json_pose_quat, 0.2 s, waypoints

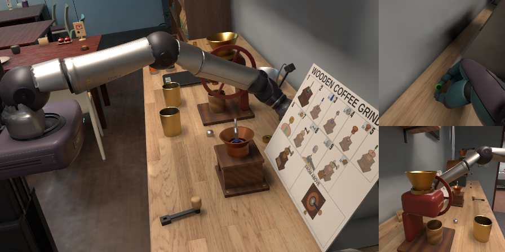R 846 94 937, 57 14 -81, 24 -97 0, 3, tips 15 34 124, 16 61 126, 7 45 63, -10 43 56, -21 40 52. Base. Camera 388 -912 1555, 6 88 -47, 98 -13 -12
{"arm": {"position": [0.846, 0.094, 0.937], "rotation": [0.038, -0.945, -0.117, -0.304], "gripper": 0.003, "thumb": [0.015, 0.034, 0.124], "index": [0.016, 0.061, 0.126], "middle": [0.007, 0.045, 0.063], "ring": [-0.010, 0.043, 0.056], "little": [-0.021, 0.040, 0.052]}, "base": [0.000, 0.000, 0.000]}

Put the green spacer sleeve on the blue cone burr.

{"arm": {"position": [0.838, 0.121, 0.972], "rotation": [0.055, -0.933, -0.156, -0.321], "gripper": 0.000, "thumb": [0.016, 0.047, 0.120], "index": [0.018, 0.049, 0.122], "middle": [0.006, 0.046, 0.063], "ring": [-0.010, 0.044, 0.056], "little": [-0.021, 0.040, 0.053]}}
